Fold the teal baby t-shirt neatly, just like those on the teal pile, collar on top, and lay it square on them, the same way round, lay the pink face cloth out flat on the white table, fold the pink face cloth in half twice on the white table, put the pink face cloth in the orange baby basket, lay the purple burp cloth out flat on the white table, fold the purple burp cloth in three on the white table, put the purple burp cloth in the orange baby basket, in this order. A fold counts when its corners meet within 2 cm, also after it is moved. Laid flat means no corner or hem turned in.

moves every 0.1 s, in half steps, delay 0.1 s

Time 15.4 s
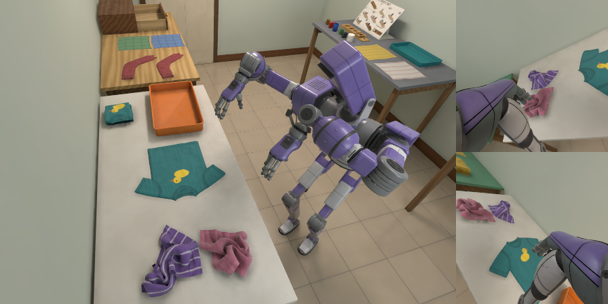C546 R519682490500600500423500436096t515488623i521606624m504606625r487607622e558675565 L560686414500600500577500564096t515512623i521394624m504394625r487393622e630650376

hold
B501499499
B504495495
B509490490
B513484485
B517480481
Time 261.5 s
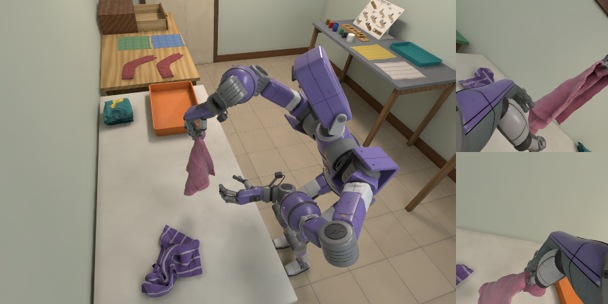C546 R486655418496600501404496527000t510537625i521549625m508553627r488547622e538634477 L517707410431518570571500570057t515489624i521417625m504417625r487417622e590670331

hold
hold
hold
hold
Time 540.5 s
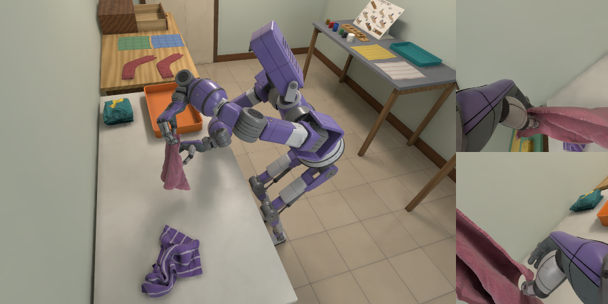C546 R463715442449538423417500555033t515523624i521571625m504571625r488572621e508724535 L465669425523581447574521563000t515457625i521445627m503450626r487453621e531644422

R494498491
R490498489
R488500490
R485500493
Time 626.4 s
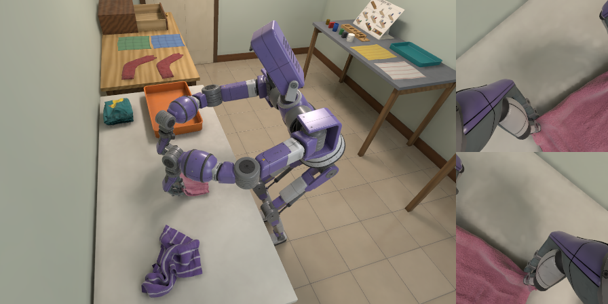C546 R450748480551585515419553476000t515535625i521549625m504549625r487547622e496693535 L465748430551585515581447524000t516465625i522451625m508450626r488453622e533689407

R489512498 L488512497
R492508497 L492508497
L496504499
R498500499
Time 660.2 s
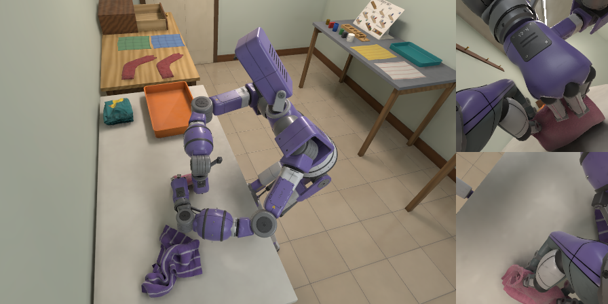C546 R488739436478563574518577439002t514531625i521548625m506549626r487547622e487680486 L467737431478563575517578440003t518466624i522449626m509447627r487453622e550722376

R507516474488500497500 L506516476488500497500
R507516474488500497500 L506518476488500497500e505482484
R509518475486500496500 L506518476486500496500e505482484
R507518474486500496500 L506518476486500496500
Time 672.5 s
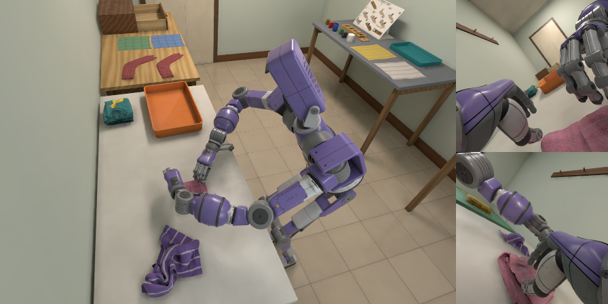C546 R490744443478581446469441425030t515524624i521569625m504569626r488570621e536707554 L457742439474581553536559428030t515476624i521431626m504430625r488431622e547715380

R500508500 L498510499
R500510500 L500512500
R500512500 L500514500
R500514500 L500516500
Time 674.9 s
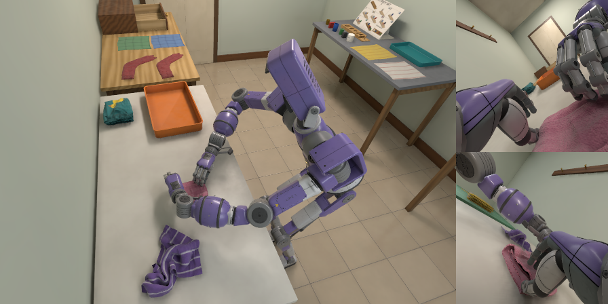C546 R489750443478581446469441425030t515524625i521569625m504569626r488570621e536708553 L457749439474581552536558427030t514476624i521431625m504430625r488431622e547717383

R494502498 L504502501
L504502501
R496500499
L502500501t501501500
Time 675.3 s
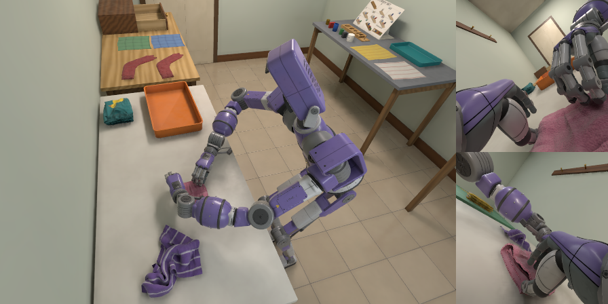C546 R488750443478581446469441425030t515524624i521569625m504569626r488570621e535708553 L458749439474581552536558427031t515476624i521431625m504430625r488431622e548717381

hold
R500502500
Rt499499500 Lt502501500
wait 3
R497500501
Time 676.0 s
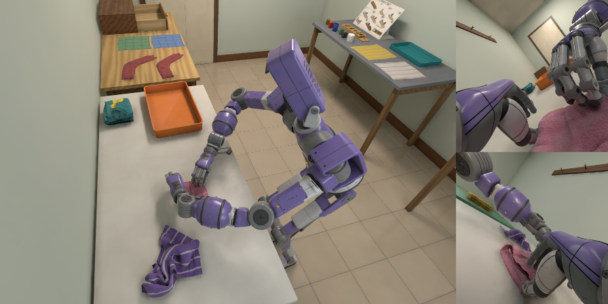C546 R488750443478581446469441425030t515524624i521569625m504569626r488570621e535707552 L458749439474581552536558427030t516476624i521431626m504430625r488431622e548717381

Lt500501501
R494500501
R493500500
R493500500
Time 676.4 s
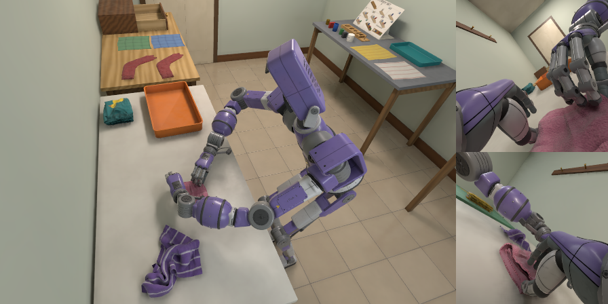C546 R487750443478581446469441425030t515524624i521569625m504569626r488570621e534707552 L458749439474581552536558427030t516476625i521431625m504430625r488431622e548717381

R493500500 L500502500
R493500500
R493502500
R496500499t499499500 Lt500501500
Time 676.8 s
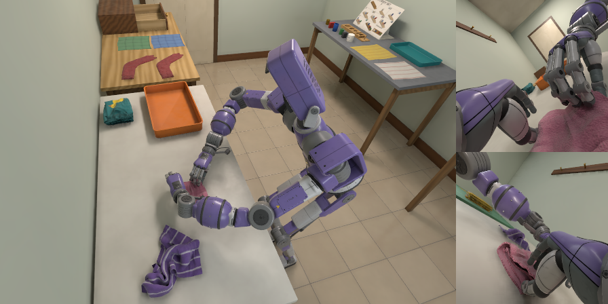C546 R486750443478581446469441425030t515524624i521569625m504569626r488570621e533705552 L458749439474581552536558427030t516476625i521431626m504430625r488431622e548717381

R496500499
R497502501
Lt499501499
hold
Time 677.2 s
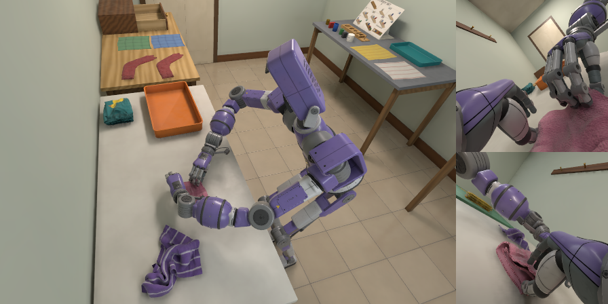C546 R485750443478581446469441425030t515524624i521569625m504569626r488570621e532705552 L459749439474581552536558427030t515476624i521431625m504430625r488431622e548717381

hold
Lt500501500
hold
R500500500 L500500500t500501501
R502496501500502500500 L498496499
R502490504t499499501 L494492498502500501500
R505486508 L492486497
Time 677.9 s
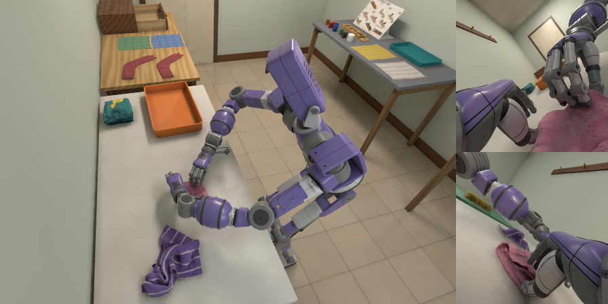C546 R485750443477581446469441425030t515524624i521569625m504569626r488570621e533705552 L458749439474581552536558427030t515476624i521431625m504430625r488431622e548717381

R504480512t500501500 L489480498
R505478518 L488472497t500499500
R506478520t501501499 L489470498
R502482518502500501500 L493470496498498499500
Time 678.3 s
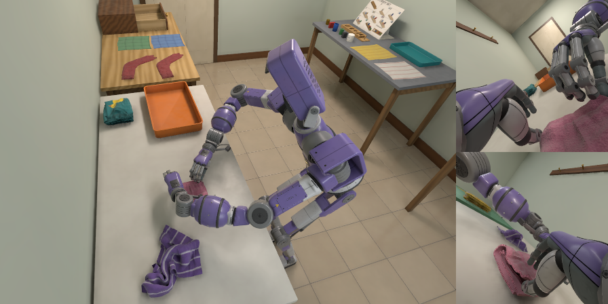C546 R486746446477581446468441426030t514524625i521569625m504569626r488570621e534702555 L456745438474581553536559428031t515476625i521431625m504430625r488431622e546715381

R495482516503500499500 L495472492
R490484515504500498500 L496472488495496497500
R489486514504500498500 L498474484493494496500
R488488511506500499500 L500472481491492496500
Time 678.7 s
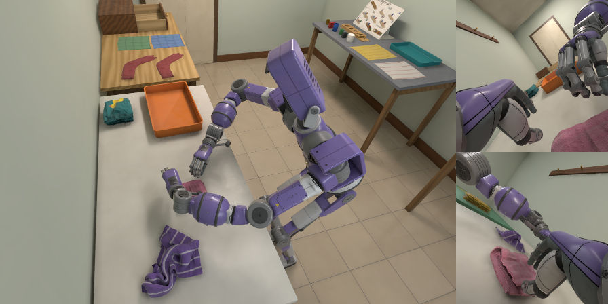C546 R485742449477582447468442425030t515524624i521569625m504569626r488570621e534696557 L455739437474582551538557427030t515476625i521431626m504430625r488431622e546712379

R485488512507500497500 L504476476487490494500
R483490508508498495500 L503474473487490491500e503466462
R476488508509500497500 L505476470487488491500
R474492507509500497500 L507480471487488491500
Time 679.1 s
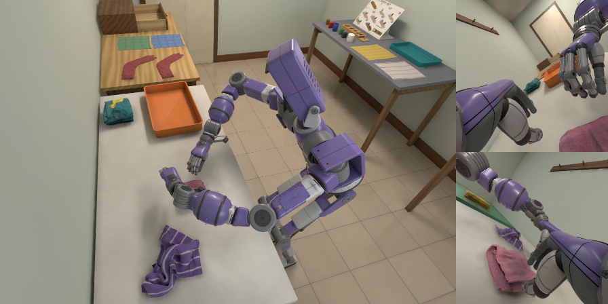C546 R482740452479584450467446422030t515524624i521569625m504569626r488570621e530685556 L456734432475587542545549425030t515476625i521431625m504430625r488431622e547707372

R477496506509500497500 L507482474487488491500
R478496505508500498500 L504486479490492493500
R486500503507500497500 L504492483493494496500
R492500502 L503496492
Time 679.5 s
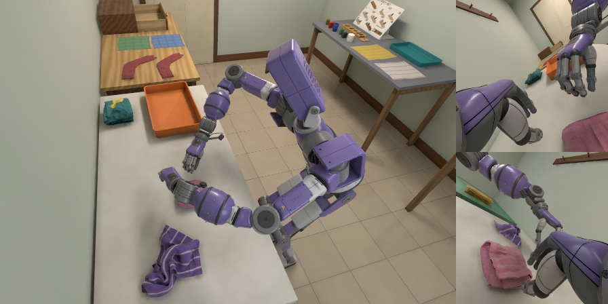C546 R477739453481588456466452419030t515524624i521569625m504569626r488570621e524673551 L457730426477592532554540426030t515476625i521431625m504430625r488431622e548701366

L501498498498498499500
L500500500
hold
hold
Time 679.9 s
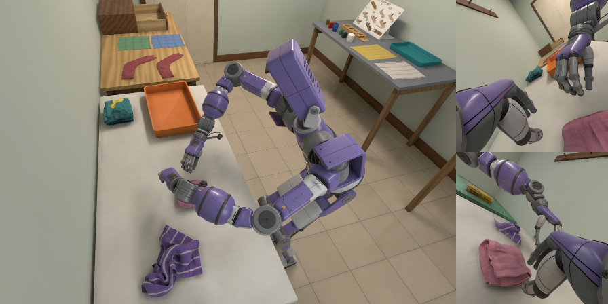C546 R476739453482588457466453419030t515524624i521569625m504569626r488570621e523670550 L457730425477593530555538426030t515476625i521431625m504430625r488431622e548700365

Re504512505 Le500500500
hold
Re507516507
hold
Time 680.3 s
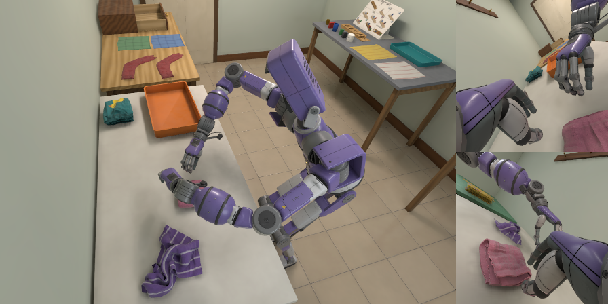C546 R476739453482588457466453419030t515524624i521569625m504569626r488570621e524672550 L457730425477593530555538426030t515476625i521431625m504430625r488431622e548700365

Re506512506
hold
Re503510502
hold
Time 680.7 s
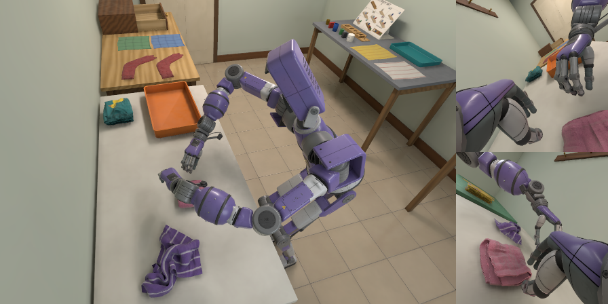C546 R476739453482588457466453419030t515524624i521569625m504569626r488570621e524674551 L457730425477593530555538426030t515476625i521431625m504430625r488431622e548700365

hold
Re502504501
Re503508502
hold
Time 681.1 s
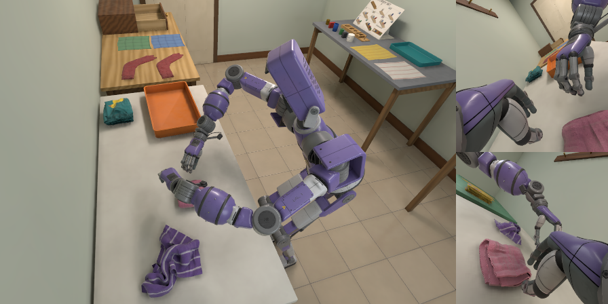C546 R476739453482588457466453419030t515524624i521569625m504569626r488570621e525675552 L457730425477593530555538426030t515476625i521431625m504430625r488431622e548700365

Re502504501
Re502506501
Re502508501
Re502508501
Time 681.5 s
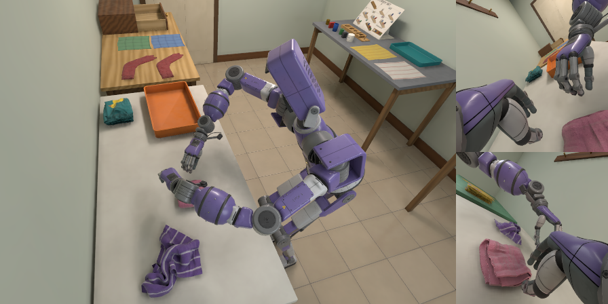C546 R476739453482588457466453418030t515524624i521569625m504569626r488570621e525676552 L457730425477593530555538426030t515476625i521431625m504430625r488431622e548700365

Re506510506
Re506510506
R500500500e506512506
Re503516502
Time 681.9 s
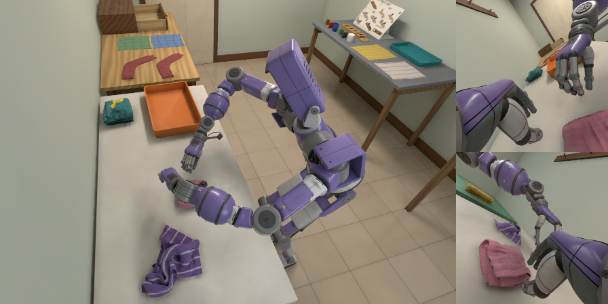C546 R476739453482588457466453419030t515524624i521569625m504569626r488570621e526678553 L457730425477593530555538426030t515476625i521431625m504430625r488431622e548700365

hold
hold
hold
L505498492
L510494480
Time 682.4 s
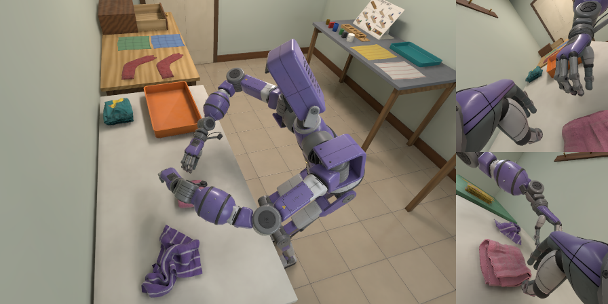C546 R476739453482588457466453419030t515524624i521569625m504569626r488570621e526680553 L457730425477593530555538426030t515476625i521431626m504430625r488431622e548700365

L516492468502500501500
L522490459503498502500
L530490450503498502500
L534490444503498502500
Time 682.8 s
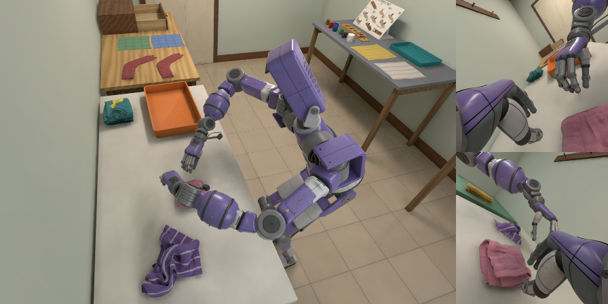C546 R476739453482588457466453419030t515524624i521569625m504569626r488570621e527680553 L460729419476592531555539427030t515476625i521431625m504430625r488431622e552701360

L539492444503498502500e548500452
L540494445503496502500
L541496448
L540498450504498501500
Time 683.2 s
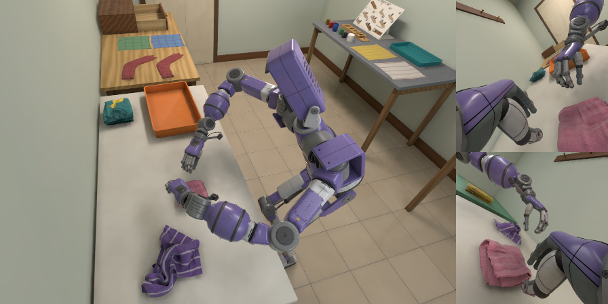C546 R476739453482588457466453419030t515524624i521569625m504569626r488570621e527680553 L468727408474591532556542429030t515476625i521431626m504430625r488431622e561701350

L542498451503498502500
L543502452503498502500
L547506454502498501500
L549508458502498501500
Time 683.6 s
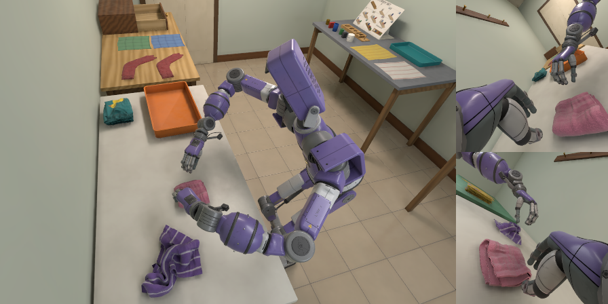C546 R476739453482588457466453419030t515524624i521569625m504569626r488570621e527680553 L477726397472590534557544431030t515476625i521431625m504430625r488431622e572702343

L551512459502498501500e560496470
L552514460502498501500
L551516466503498499500
L544514473503498499500
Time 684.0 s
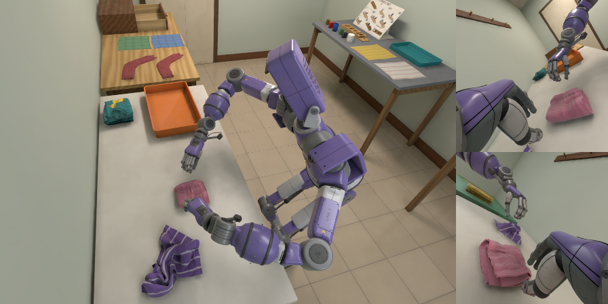C546 R476739453482588457466453419030t515524624i521569625m504569626r488570621e526680553 L487729389470589534558546432030t515476625i521431625m504430625r488431622e585702337

L532512480
L523508486
L513504492
L504502498500500500500
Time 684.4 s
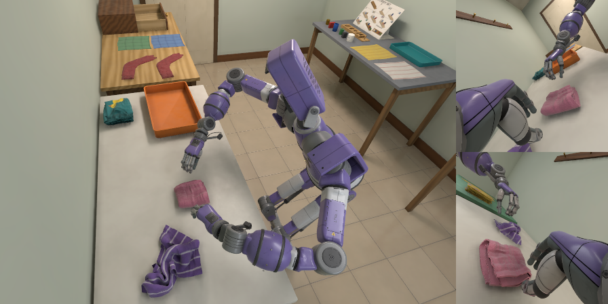C546 R476739453482588457466453419030t515524624i521569625m504569626r488570621e526680553 L495731384469589535558546433030t515476625i521431626m504430625r488431622e593702334

hold
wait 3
R499498497
R496496495497502501500
R493494493493502503500
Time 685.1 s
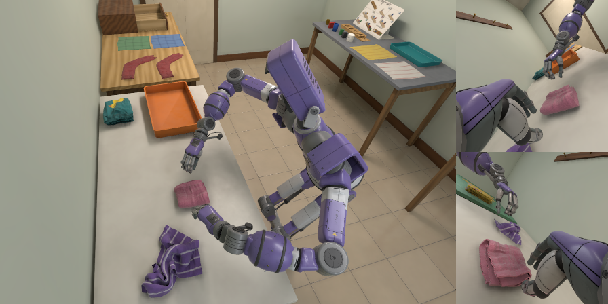C546 R476739453482588457466453418030t515524624i521569625m504569626r488570621e526680553 L495731384469589535558546433030t515476625i521431625m504430625r488431622e594702334

R489492491493504503500
R488490490492504505500
R484488487492506505500
R483492489494508506500
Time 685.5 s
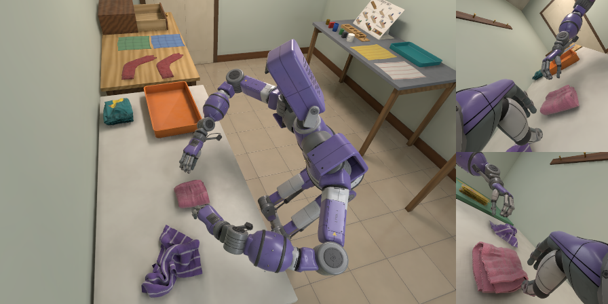C546 R474737451479586453465449421030t515524624i521569625m504569626r488570621e526682553 L495731384469589535558546433030t515476625i521431625m504430625r488431622e594702334

R479490489494510506500e492506490
R477494492494512506500e495514492
R472500496497514505500e497520493
R472504499499516504500e495516492
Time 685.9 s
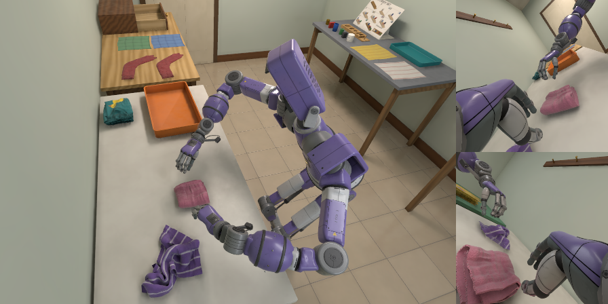C546 R470735449473583451462444426030t515524624i521569625m504569626r488570621e525683551 L495731384469589535558546433030t515476625i521431626m504430625r488431622e594702334

R473510501502516501500e497518493
R476516504506516499500e497520493
R480524509510516495500e499522494
R487532508513514492500e497522491
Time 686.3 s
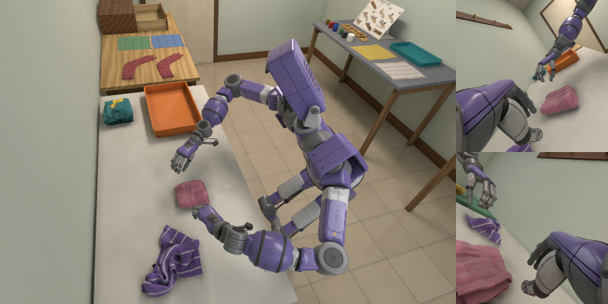C546 R464737449466583456455444430030t515524624i521569625m504569626r488570621e524687550 L495731384469589535558546433030t515476625i521431625m504430625r488431622e594702334

R495538508515510488500e497520491
R502542508518506488500e498520492
R502534516528502494500e499514494
R497516522538496503500e495506492
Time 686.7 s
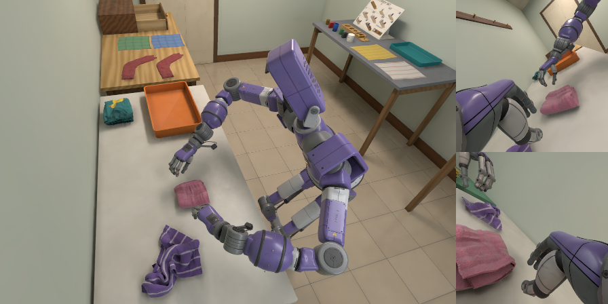C546 R462745452470590467445456429030t515524624i521569625m504569626r488570621e524691548 L495731384469589535558546433030t515476625i521431626m504430625r488431622e594702334

R499502523545488508500e494500494
R506496523546482503500e494498494
R517496521543476499500e492498490
R523490508533474493500e492498490
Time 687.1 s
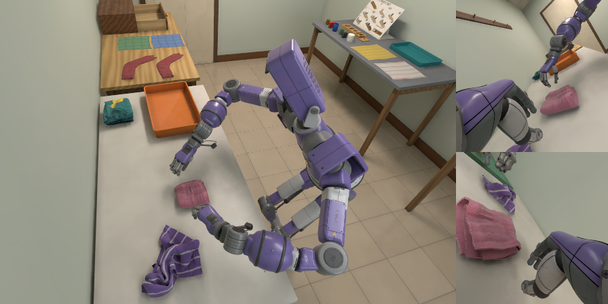C546 R463747457469595492451477416030t515524624i521569625m504569626r488570621e523692547 L495731384470589535558546433030t515476625i521431626m504430625r488431622e594702334

R525474483511478486500e490502486
R523460465493482481500e488502482
R523454460487482480500e490500486
R523454460486482481500e492502487
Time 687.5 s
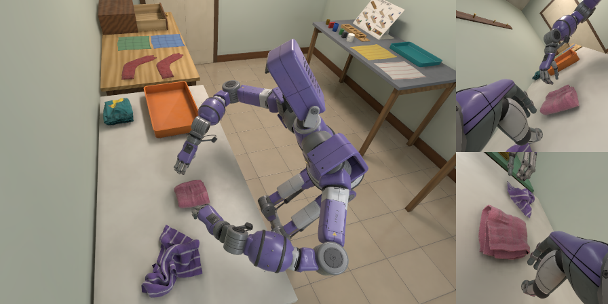C546 R468742455478597499465491407030t515524624i521569625m504569626r488570621e521692544 L495731384470589535558546433030t515476625i521431626m504430625r488431622e594702334

R523456465485484483500e493504488
R521460471485486486500e493504488
R519462474486486489500
R516470479488488492500
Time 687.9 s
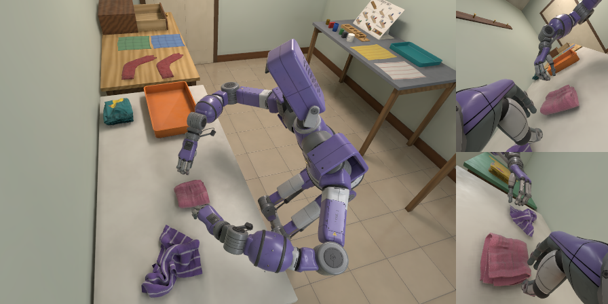C546 R473733448490599487475485404030t515524624i521569625m504569626r488570621e519692541 L495731384469589535558546433030t515476625i521431625m504430625r488431622e594702334

R511476486492492495500
R507484493495496497500
R502492497497498498500
R501500498
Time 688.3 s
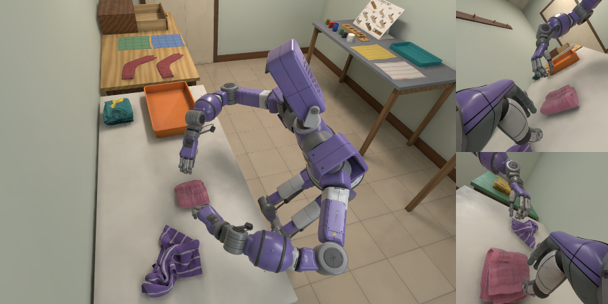C546 R476728444495598480480480404030t515524624i521569625m504569626r488570621e518692540 L495731384469589535558546433030t515476625i521431625m504430625r488431622e594702334

hold
hold
Rt500499500i500501500m500501500r500501500
R501502496503498499500t500494500i500506500m500506500r500506500
R502504489506494499500
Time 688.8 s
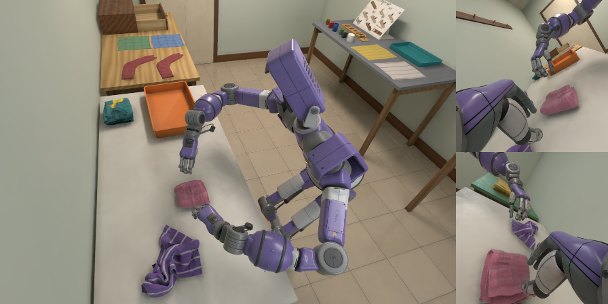C546 R476728444496598479480479404030t515524624i521569625m504569626r488570622e518693540 L495731384469589535558546433030t515476625i521431625m504430625r488431622e594702334

R503510481510490499500t500496500i500504500r500504500
R504512476513488499500
R504514469516486498500
R504516464518484498500
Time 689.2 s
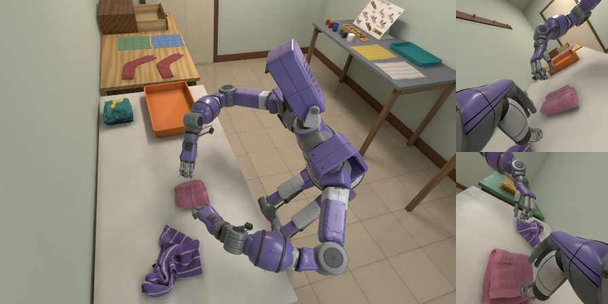C546 R477729441498599485486485402041t515519624i521575625m504575626r488575622e515693535 L495731384470589535558546433030t515476625i521431625m504430625r488431622e594702334

R505518463518484498500
R507518464517484499500
R507520464519484500500
R507518464519482500500
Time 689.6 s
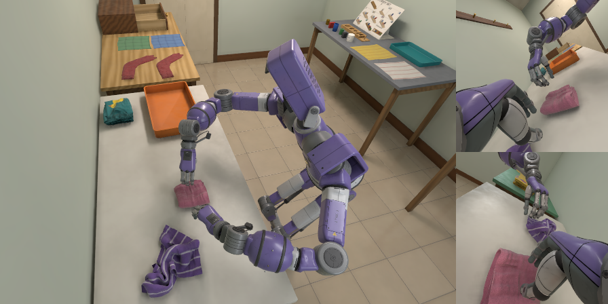C546 R478733434501600498497498400041t515519624i521575625m504575626r488575622e510692524 L495731384470589535558546433030t515476625i521431626m504430625r488431622e594702334

R505518463518482502500
R507518464518484502500
R507518464518484502500
R507520464518484502500
